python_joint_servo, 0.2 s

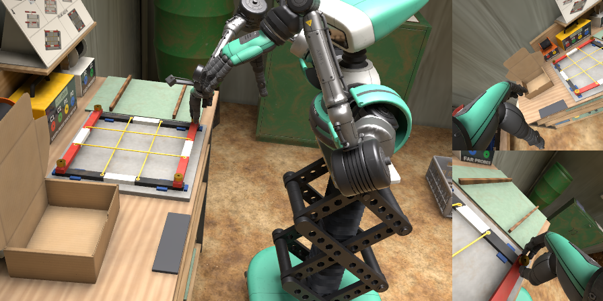R joints 121 28 -117 103 91 -104 155, 474 -163 923, 0 0 -100, 5 -100 0, 22, tips 15 29 124, 24 67 125, 5 65 125, -11 43 56, -22 42 51. L joints 118 67 -50 103 89 -114 34, 413 323 1268, 0 0 -100, -100 0 0, 96, tips 15 12 123, 21 -106 124, 4 -106 125, -13 -107 122, -28 -104 102. Torso joints 218. Base. Camera 519 1203 1701, -10 -83 -55, -99 6 9
right.servo_j([2.109, 0.493, -2.051, 1.805, 1.581, -1.814, 2.712])
right.gripper.move(0.022)
right.move_thumb(0.015, 0.029, 0.124)
right.move_index(0.024, 0.067, 0.125)
right.move_middle(0.005, 0.065, 0.125)
right.move_ring(-0.011, 0.043, 0.056)
right.move_little(-0.022, 0.042, 0.051)
left.servo_j([2.062, 1.168, -0.879, 1.806, 1.545, -1.990, 0.593])
left.gripper.move(0.096)
left.move_thumb(0.015, 0.012, 0.123)
left.move_index(0.021, -0.106, 0.124)
left.move_middle(0.004, -0.106, 0.125)
left.move_ring(-0.013, -0.107, 0.122)
left.move_little(-0.028, -0.104, 0.102)
torso.move(0.218)
base.move(0.000, 0.000, 0.000)

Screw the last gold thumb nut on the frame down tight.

right.servo_j([2.168, 0.576, -2.091, 1.977, 1.404, -1.692, 2.458])
right.gripper.move(0.030)
right.move_thumb(0.015, 0.025, 0.124)
right.move_index(0.023, 0.070, 0.125)
right.move_middle(0.005, 0.070, 0.125)
right.move_ring(-0.010, 0.041, 0.060)
right.move_little(-0.022, 0.040, 0.055)
left.servo_j([2.064, 1.168, -0.878, 1.808, 1.545, -1.991, 0.595])
